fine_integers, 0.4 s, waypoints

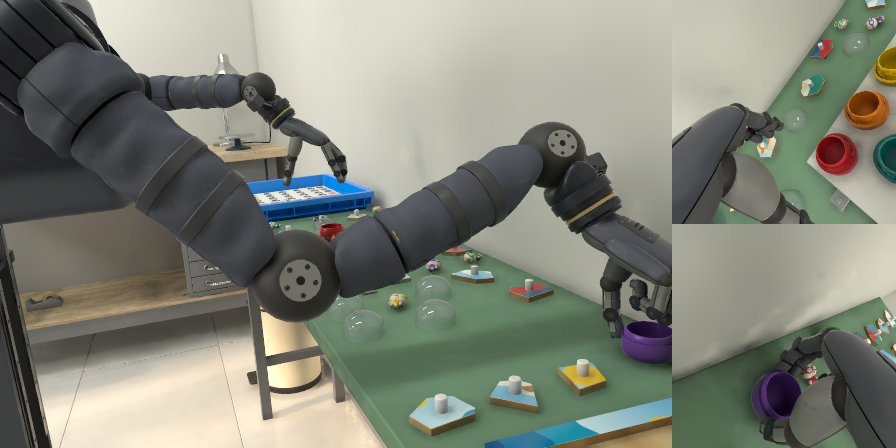R 652 -392 26, 0 0 -100, 54 -84 0, 47, tips 15 14 125, 24 76 126, 6 77 125, -10 40 60, -21 40 54. L 470 310 136, 0 0 -100, -91 42 0, 96, tips 15 12 123, 21 -106 124, 4 -106 125, -13 -107 122, -28 -104 102. Base. Camera 179 -829 301, 27 94 -22, 95 -30 -8
65248,-39208,2643,30133,8822,14,4727,1514,1446,12455,2393,7629,12553,630,7715,12516,-959,4009,5951,-2121,3979,5403,47015,30982,13593,-16900,26480,-64,9600,1506,1198,12309,2108,-10568,12423,399,-10623,12529,-1253,-10686,12156,-2815,-10439,10221,0,0,0

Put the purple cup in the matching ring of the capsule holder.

64864,-38464,3767,30125,8919,25,3321,1617,2887,12245,2303,6795,12447,629,6869,12330,-961,4109,5693,-2130,4113,5149,46977,30986,13581,-16882,26442,17,9600,1506,1198,12309,2108,-10568,12423,399,-10622,12529,-1253,-10686,12156,-2815,-10439,10221,-1,0,14
